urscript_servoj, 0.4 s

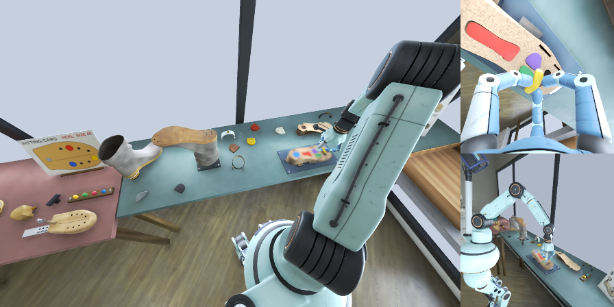R joints 55 41 97 11 38 21, 280 -437 59, 0 1 -100, 8 -100 -1, 16, tips 0 -16 133, 13 8 132, -14 8 133. Torso joints 279. Base. Camera 37 183 717, 51 -21 -84, -38 -93 0
servoj([0.9673, 0.7156, 1.6968, 0.1919, 0.6674, 0.3735])
rq_move(226)
set_thumb([0.000, -0.016, 0.133])
set_index([0.013, 0.008, 0.132])
set_middle([-0.014, 0.008, 0.133])
set_torso([0.279])
set_base([0.000, 0.000, 0.0000])

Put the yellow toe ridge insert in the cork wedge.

servoj([0.9930, 0.7841, 1.6322, 0.1857, 0.6564, 0.3989])
rq_move(233)
set_thumb([0.000, -0.015, 0.132])
set_index([0.013, 0.007, 0.131])
set_middle([-0.014, 0.007, 0.132])
set_base([0.000, 0.000, 0.0001])
